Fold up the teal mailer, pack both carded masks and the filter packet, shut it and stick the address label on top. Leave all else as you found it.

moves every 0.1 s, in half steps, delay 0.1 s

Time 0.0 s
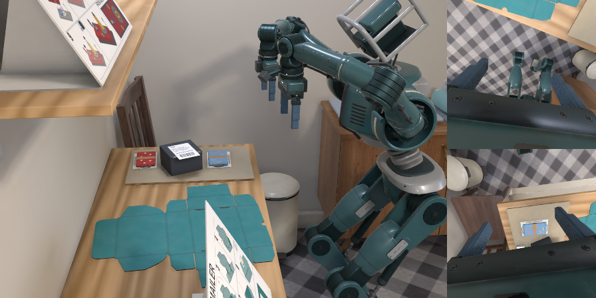C525 R537661715500600499515499401110e564619784 L546650621499600500485499599110e595606566

hold
R500494500 L500494500
R500482500e500482500 L500482500e500482500
R500466500e500464500 L500466500e500464500
R500452500e500454500 L500452500e500454500
R500448500e500454498 L500448500e500454502
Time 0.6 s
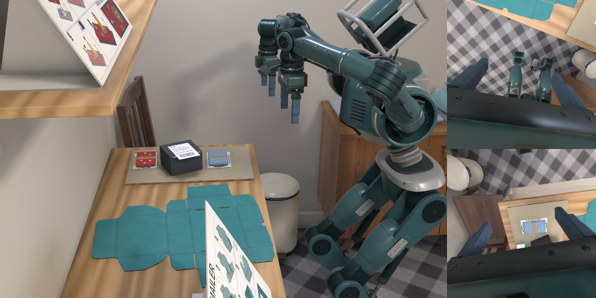C525 R537654715500600499515499401110e565613784 L546643621499600500485499599110e595600566

R500452500e500456498 L500452500e500456502
R500458500e500458500 L500458500e500458500
R500460500e500458500 L500458500e500458500
R500460500e500460500 L500460500e500458500
R500470500e500462502 L500470500e500462498
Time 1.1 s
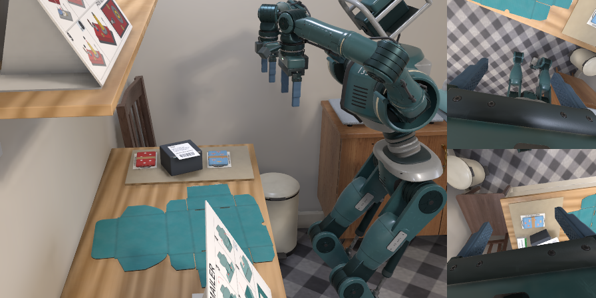C525 R537642715500600499515499401110e565602783 L546631621499600501485499599110e595588566

R500486500e500478502 Le498478498
L500498500
hold
hold
hold
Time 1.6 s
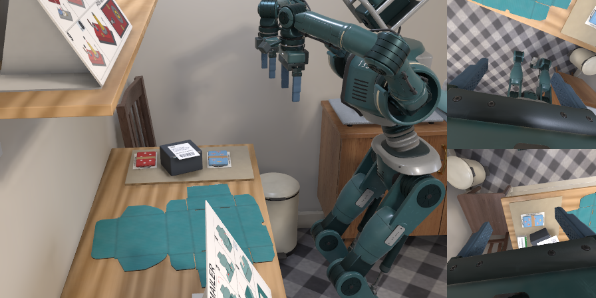C525 R537641715500600499515499401110e564599784 L546629622500600500485499599110e594586566

hold
B502503502
B505508505
B508514509
B511519512
B514524515
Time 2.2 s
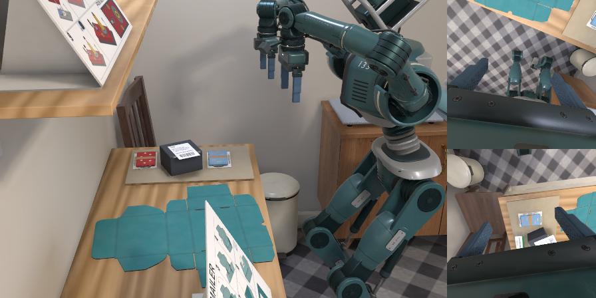C525 R534641709500600499516499401110e560599776 L545629616499600500483500599110e595586559

B517528518
B519532520
B520535522
B521537523
B522537524
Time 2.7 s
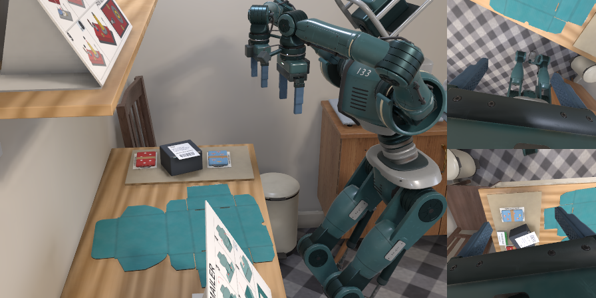C525 R525641683500600499523499403110e545599752 L543629592499600500476499597110e597586538

B522537523
B521536523
B519535522
B518532520
B517528518
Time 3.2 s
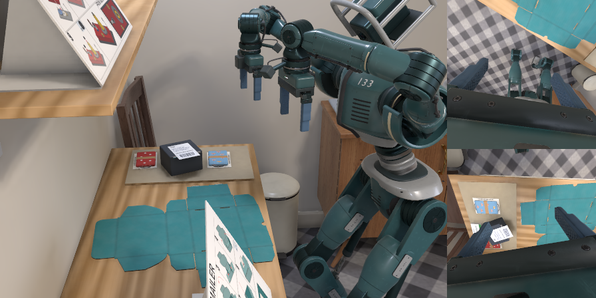C525 R517640651500600499532499405110e532599724 L543629561499600501467499595110e601586515

B514524515
B511519512
B508514509
B505508506
hold
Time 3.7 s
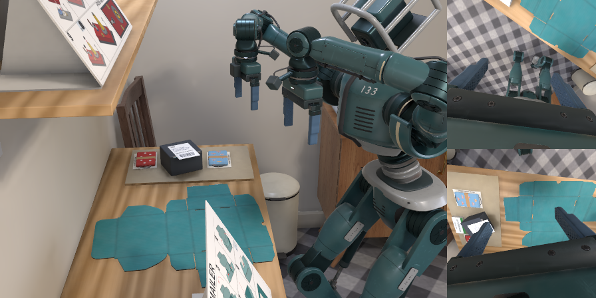C525 R514640636500600499536499407110e526599709 L544629548499600501464499593110e604586504

hold
hold
E491506
E473518
E459527
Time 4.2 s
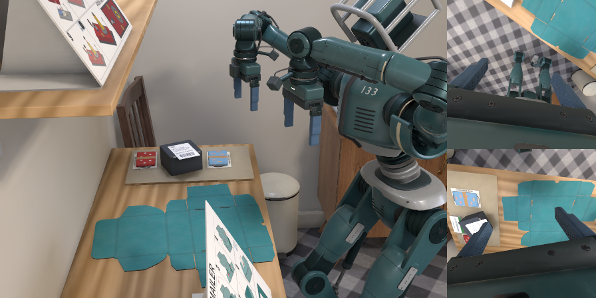C525 R514640636500600499536499407110e526599710 L544629547499600500463499593110e604586504

E460526
hold
hold
hold
hold
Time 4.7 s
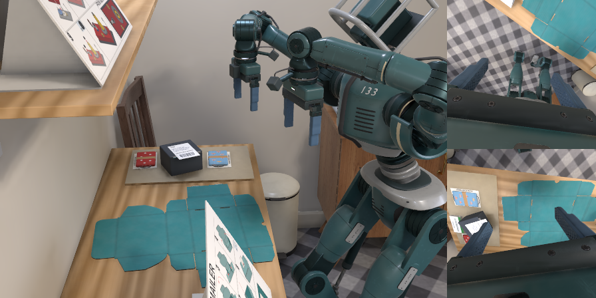C525 R514640636500600499536499407110e526599710 L544629547499600500463499593110e604586504

hold
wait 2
R484510489499526498496 L471510500501502502500
R468520481495554495492 L442522500505504505496
R459526476495566495500 L427530502505504505500
R460528478495564495496e491500487 L429530503505504505500
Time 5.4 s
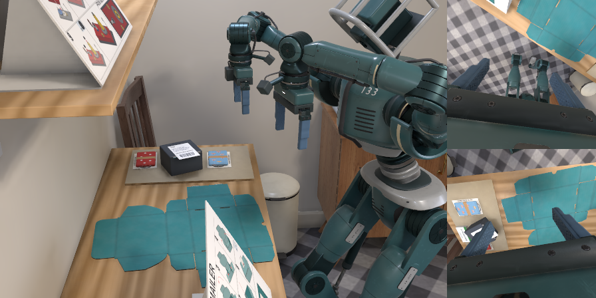C525 R508645632503600496500496400098e524600707 L532634548497600503466496594106e597588505

R464528480495564495500e493500488 L433530502504504507500
R462528481495566495497e491502487 L434532500504504507496
R459532482498566493500e490504485 L434536500504504507500
R461534483498564493496 L435538501502504507500
R463534485498564493500 L437542501502504507500e462518516
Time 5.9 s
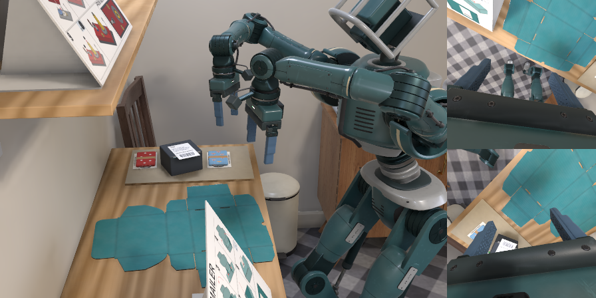C525 R498652628505599491448495415091e521600703 L516642548492599507469491595102e586593509

R462536487500564494496 L439542502502504507497
R462538487500564494500 L441544502502504507500
R462540487500564494496 L441548502502504507500
R463542492500564494500e490504483 L444550501500504506500
R463542492500564494496 L448552502500504506496
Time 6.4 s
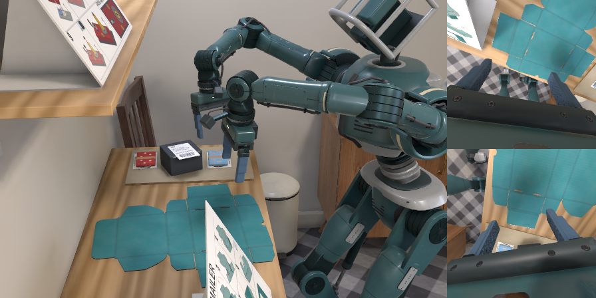C525 R488662625506599488409500459083e518603699 L501654548487599509473488596099e576599513

R464544494502566492500 L449554502500504506500
R464548496502566492497 L452556501500504506500
R466548497502564492500 L456558502500504506500
R467548499504564493496 L458560503498504506496
R467550499504564495500 L460560503499504504500
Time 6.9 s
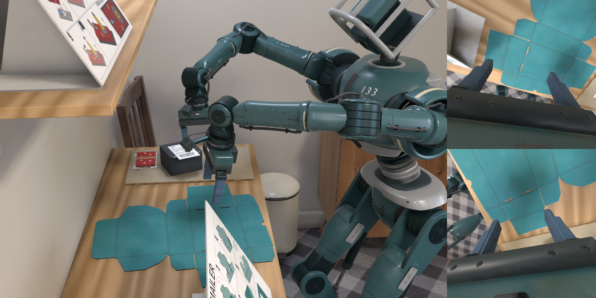C525 R478676623506599486403509523072e515606693 L487671549482598509478487597091e567609518

R466552501504564495496e491510481 L462562504499504504500
R469554506504564495500e490514483 L465564505499504504500
R471554506504564495496e487530486 L468566503498504506497
R473556507504564495500e487536488 L472566505499504504500
R473556509504566495496e489532489 L476568506499506504496
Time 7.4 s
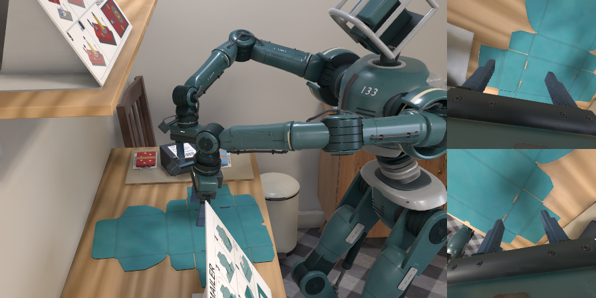C525 R471689625504599486429512569064e512613689 L479687550480598509482487597088e560620524

R474558511505566495500e489536489 L478570506497504503500
R476560512505564495496e491538489 L482570505497504503500
R475562514505564495500e492534485 L483570508497506503500
R479556515505560497500e494524486 L486566504
R487534509502538499500e496514491 L493542504498502501500
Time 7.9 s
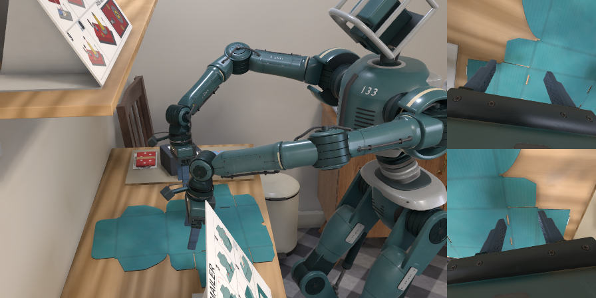C525 R464705628502599489481511598056e509621685 L474705552478597508487489598084e556631530

R497512503e497506495
R499500502500502500500e499500498
hold
hold
hold
hold
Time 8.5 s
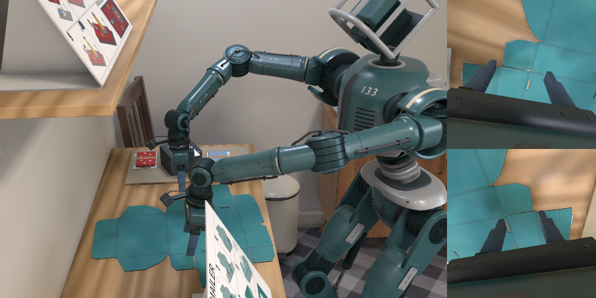C525 R463707629502599490487510599056e509622685 L474707552478597507487489599084e556632531

R501500498
L499500498
R501500498
L500500500
hold
hold
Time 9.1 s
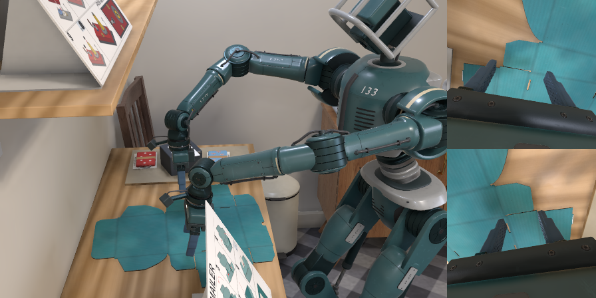C525 R463707628502599490487510599056e509622685 L474707552478597508487489599084e556632531

R498526501 L500528500
R495554503 L502556501
R495560503 L501566502
R496546501 L499552502
R498530501 L501534502
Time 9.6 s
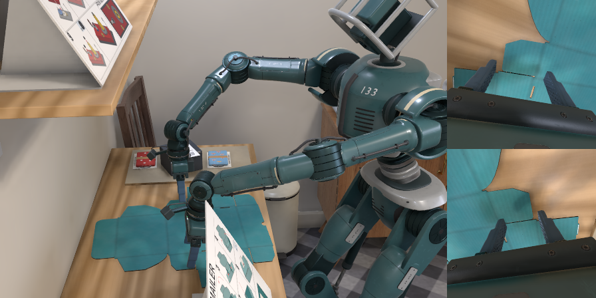C525 R462717629502599490487510599056e508628682 L474718552478597508487489599084e555640533

R500522500 L502522501
L500510500
R498504499
hold
L500508500
hold
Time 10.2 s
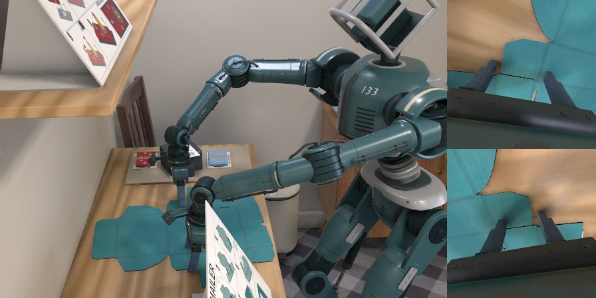C525 R462720629502599490487510599056e508630681 L474720552478597507487490599083e555641534

R500502500 L502508501
R506502493 L514506502
R516504488500498500500 L528504504502498501500
R528504483500494500500e502506509 L547504503502492499500e519472453
R538504482500490500500 L559504498502490499500e522462450
R544502483498488499500 L566506494502488499500
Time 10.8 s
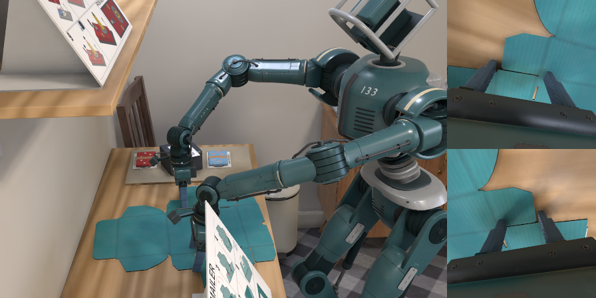C525 R466720627501600490484510598056e508630683 L480720553477597506484490598083e558635526

R549502481499484498500 L571506491502486499500
R549502481499484498500 L573506491502486499500
R549502481499484498500 L573506491501486498500
R547502482499486498500 L572508493501486496500
R543502481499488498500 L568506496503486497500e532498461
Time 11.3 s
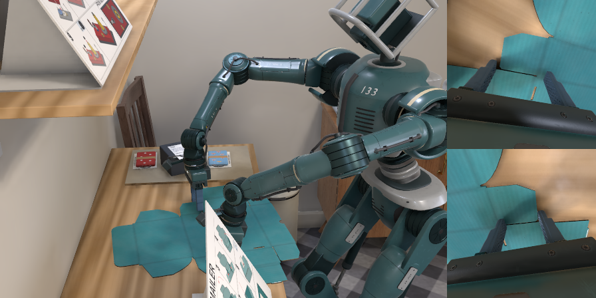C525 R478720622502600491470510595057e508627684 L498720550476597504474490596083e566626515

R535504479498490499500 L561506496503488497500e534504462
R528504475498494499500 L555506495502488499500
R521502469499496498500 L549508489e529502471
R520502466 L538508482503494497500e534516466
R516502465 L530508473503494497500
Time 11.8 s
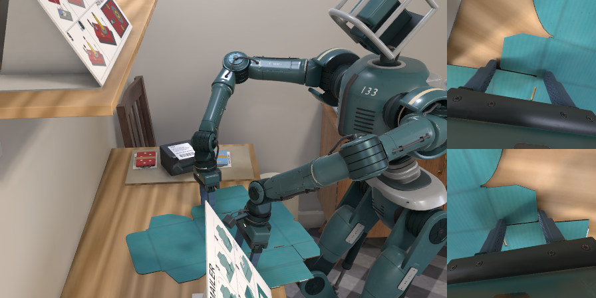C525 R484720617503600492464509593057e508627680 L511720548476597502466490594083e574627506

R514502466 L524508467
R511502470 L520508466
R509502476 L516508467
R500502485 L505506474
R493494496 L497502482
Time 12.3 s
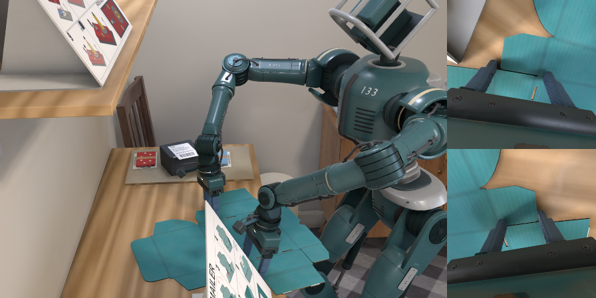C525 R487720611503600491464509593056e508627677 L516720542477597503465489593082e579627502

R494464500494502500500 L494478498501500498500
R507438506489504501489 L496456513499500496500
R545452511477510502500 L507462548499500489500
R577486513465514500483 L517492573498502485500
R596508514459516499500e528524606 L520510585497502481500
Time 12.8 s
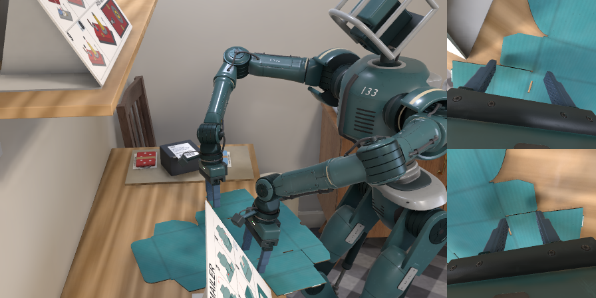C525 R493711612502598479469520593041e510623691 L517714547483598502464492593084e575624505

R599508511458516501490 L520512585497502481500
R599506511458516501500 L522510585499500481500
R599506511456516500490 L521508581499500483500
R596506512459516499500 L513504551499500489500
R590504513461516499491
